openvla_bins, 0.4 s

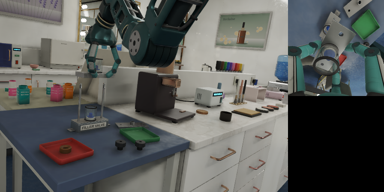R -149 -75 761, -10 98 17, 73 19 -66, 55, tips 0 -45 152, 27 15 150, -27 15 150. Camera 1160, 11 -98 -18

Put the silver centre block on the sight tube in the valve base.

118 134 145 128 134 130 68 128 128 128 128 129 128 128 127 128
